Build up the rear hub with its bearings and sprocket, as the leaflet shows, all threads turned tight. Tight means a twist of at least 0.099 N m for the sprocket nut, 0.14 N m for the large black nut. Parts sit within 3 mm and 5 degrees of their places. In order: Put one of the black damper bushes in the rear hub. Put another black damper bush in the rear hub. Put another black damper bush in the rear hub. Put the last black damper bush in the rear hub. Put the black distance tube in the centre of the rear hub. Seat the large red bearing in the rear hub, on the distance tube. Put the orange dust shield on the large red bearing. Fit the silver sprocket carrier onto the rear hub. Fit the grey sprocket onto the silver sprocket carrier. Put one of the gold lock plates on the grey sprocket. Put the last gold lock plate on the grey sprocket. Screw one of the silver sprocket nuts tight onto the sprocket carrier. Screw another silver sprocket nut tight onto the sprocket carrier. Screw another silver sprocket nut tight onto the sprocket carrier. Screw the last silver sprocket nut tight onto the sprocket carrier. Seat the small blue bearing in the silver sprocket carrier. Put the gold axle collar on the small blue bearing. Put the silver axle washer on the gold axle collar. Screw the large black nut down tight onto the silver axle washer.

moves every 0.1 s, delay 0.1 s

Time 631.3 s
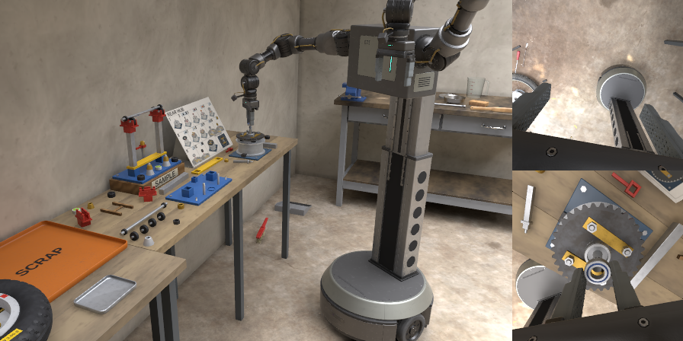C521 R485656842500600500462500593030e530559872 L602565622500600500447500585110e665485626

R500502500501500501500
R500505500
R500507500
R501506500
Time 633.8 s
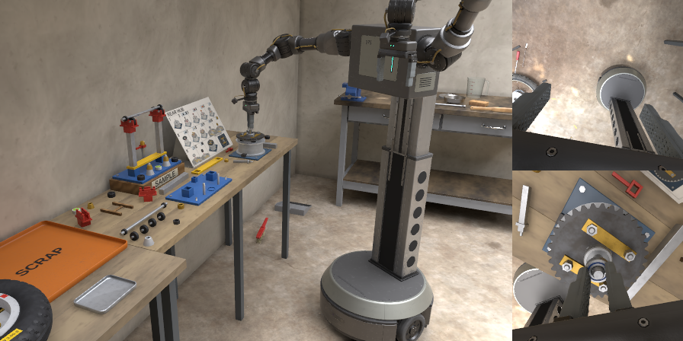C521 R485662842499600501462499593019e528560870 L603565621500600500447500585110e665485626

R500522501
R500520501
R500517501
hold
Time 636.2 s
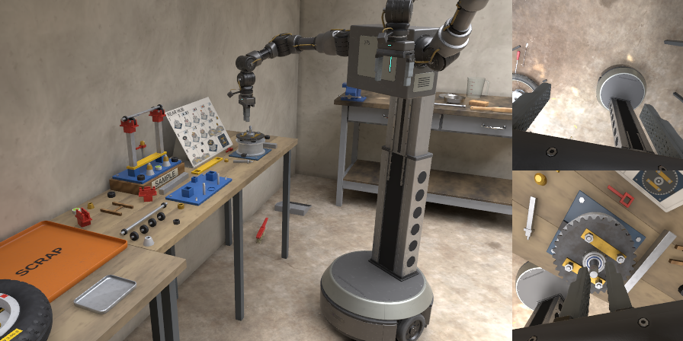C521 R480652842500600500462500593019e528558870 L602564622500600500447500585110e665485627

R500500500
B502500503
B509500512
B519500525
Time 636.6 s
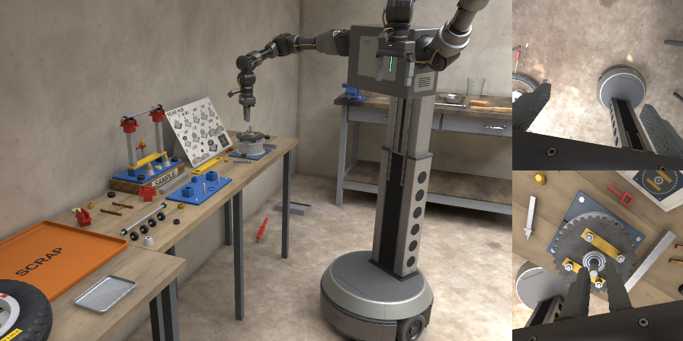C521 R480652842500600500462500593019e528558870 L602564622500600500447500585110e665485626

R498500497 L499501497 B528501538
B537502551
R497500494 L498503494 B545502560
R499500496 B551503566
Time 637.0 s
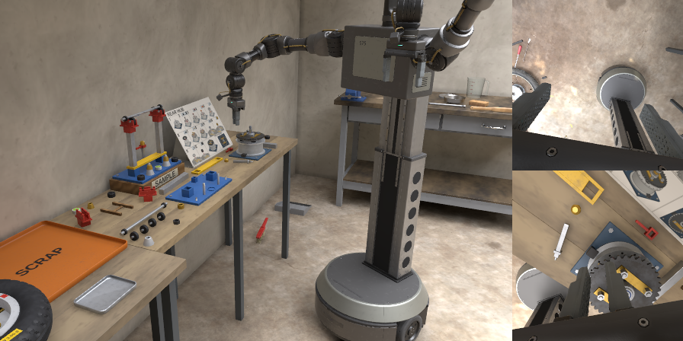C521 R464652819500600500453500588019e508558851 L609564613500600500438500579110e670485623

R500500498 L501501499 B556504574
R500500498500499500500 B559504579
B560504578
L502501498 B559504578
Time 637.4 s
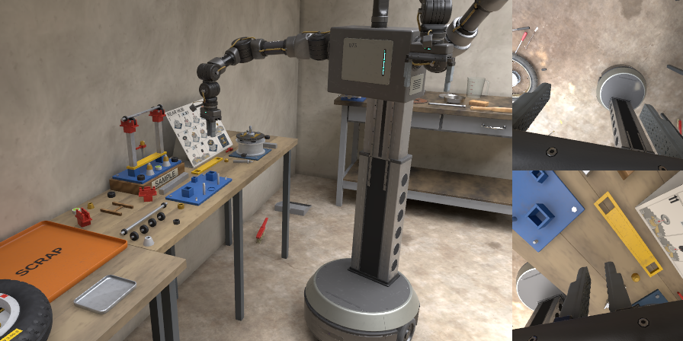C521 R438652765500600500435500576019e475558806 L622564593500600500423500564110e680485617

B555504575
B551504567
B545503559
R502498504 B538502549
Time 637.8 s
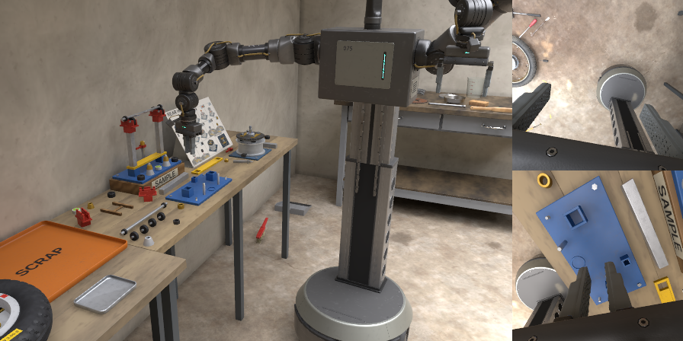C521 R423652703500600501420500560019e450558752 L641565576500600500411500546110e693485613

L500498503 B529502538
R500500504 B520501526
B510501513
R500499505499501500500 L499499503
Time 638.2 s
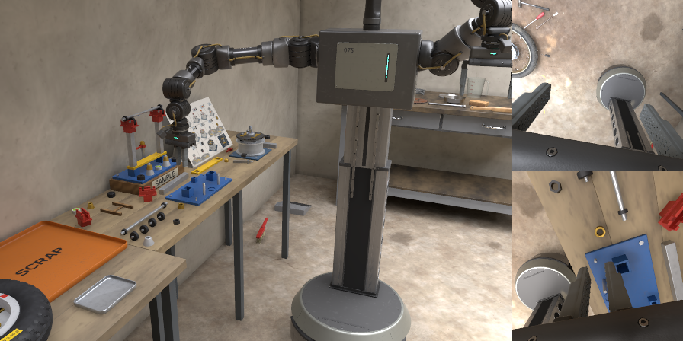C521 R422652669500600501413500550019e442558721 L652565569500600500406500535110e699485612

R500499505
hold
hold
hold
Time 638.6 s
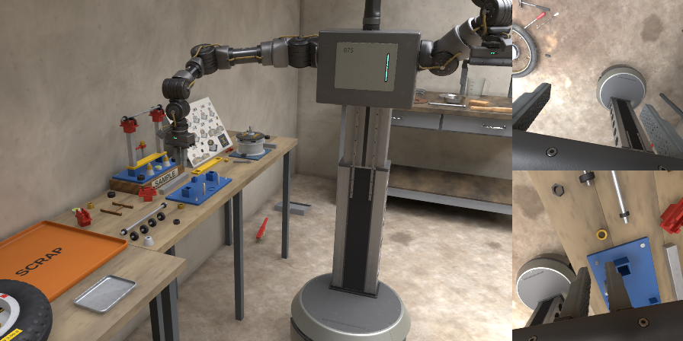C521 R421652670500600499413500550019e442558721 L652564570500600500406500535110e699485611

hold
L500500500
hold
hold
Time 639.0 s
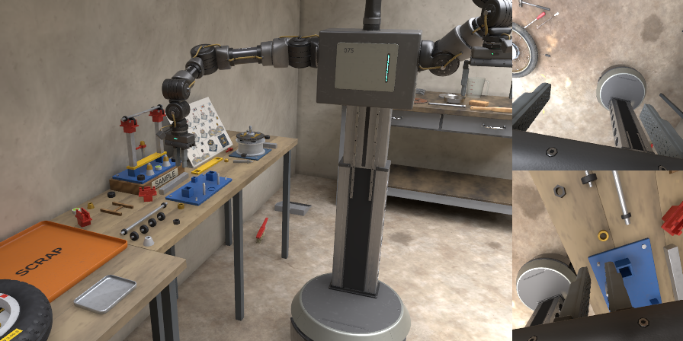C521 R421652669500600500413500550019e442558720 L653565569500600500406500534110e699485611

hold
R498514500500500500518 B500500500
R495530501
R493547503
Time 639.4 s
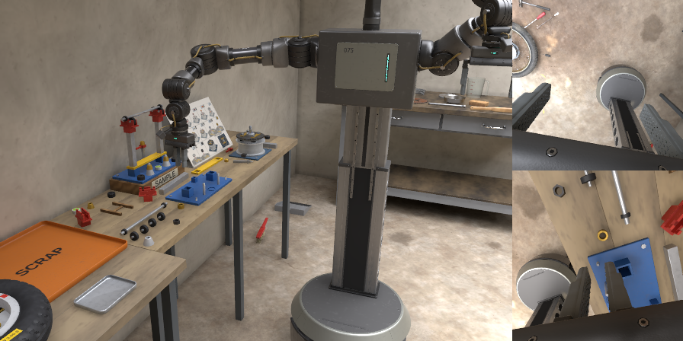C521 R421653669500600499413500550019e442558720 L653564569500600500406500534110e699485611

R492555503500501500500
R493560503
R496560502
R498550501
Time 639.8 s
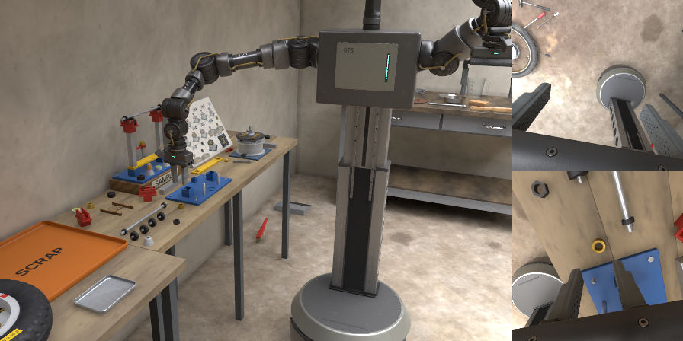C521 R418673670500600500414500551037e443567713 L653564569500600500406500534110e699485611

R500537500
R500519500
R501507500
hold
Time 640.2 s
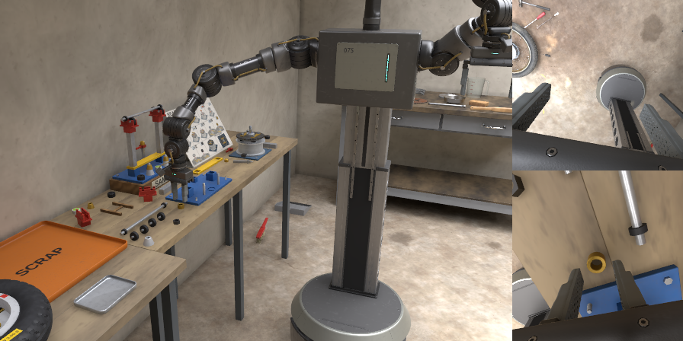C521 R418689670500600500414500551037e446577706 L653565569500600500406500534110e699485611

hold
hold
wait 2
R499500500
hold
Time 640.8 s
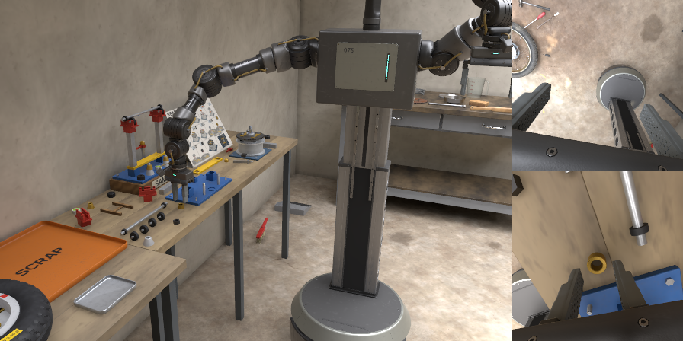C521 R418689670500600500414500551037e446577706 L653565569500600500406500534110e699485611

R499500500
hold
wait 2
R501505499
R502511499
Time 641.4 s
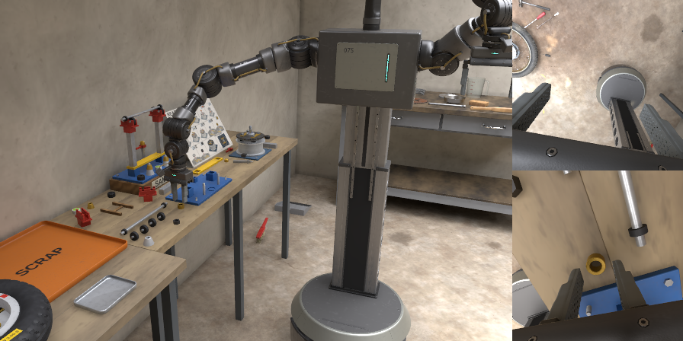C521 R418689670500600500414500551037e446577706 L653565569500600500406500534110e699485611

R502514499
R501513500
R500508500
hold
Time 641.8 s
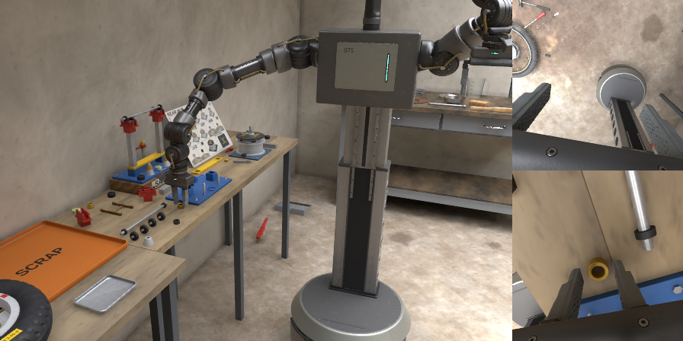C521 R418694670500600500414500551037e447580704 L653565569500600500406500534110e699485611

hold
R501499500500499500463
hold
R500500500
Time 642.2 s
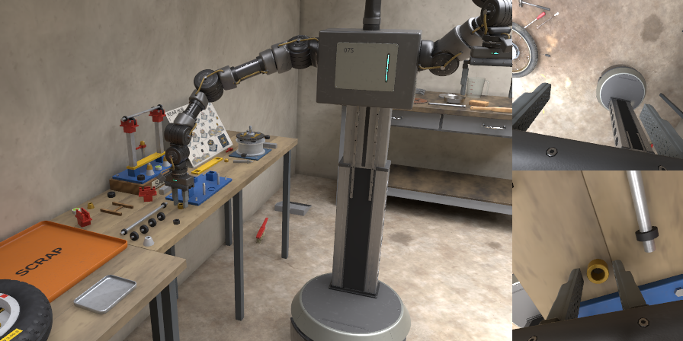C521 R418694670500600500413500550032e447581704 L653564569500600500406500534110e699485611

hold
hold
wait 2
R500487500e495488503
R500473500
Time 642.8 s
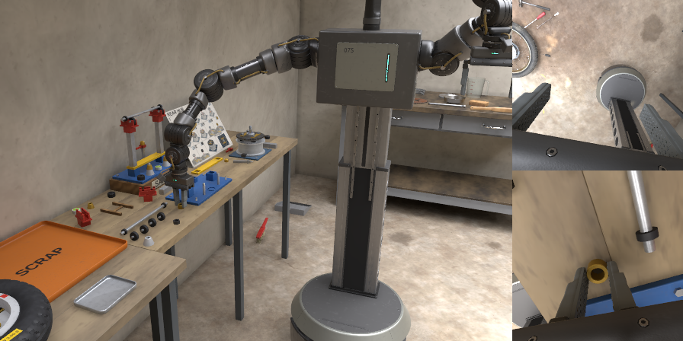C521 R418694670500600500413500550024e447581704 L653565569500600500406500534110e699485611

R500455500
R501447500
R502441498
R503441495
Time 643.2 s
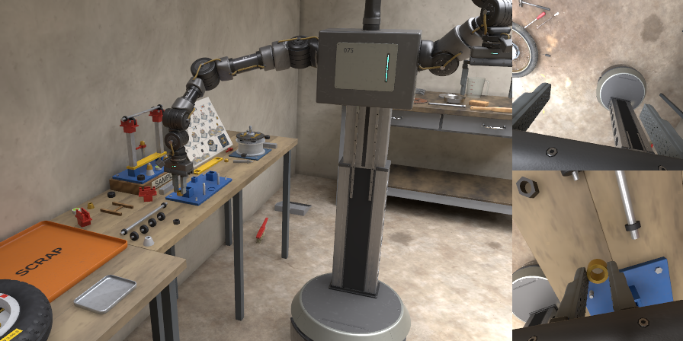C521 R418677670500600500413500550024e444570710 L653565569500600500406500534110e699485611

R505442491
R506446489
R506456490
R505467492
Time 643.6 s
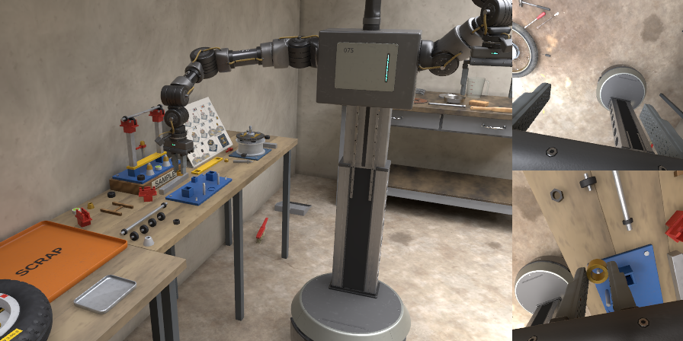C521 R420655667500600499413500550024e442560717 L653565569500600500406500534110e699485611

R503481496
hold
R500500500
hold
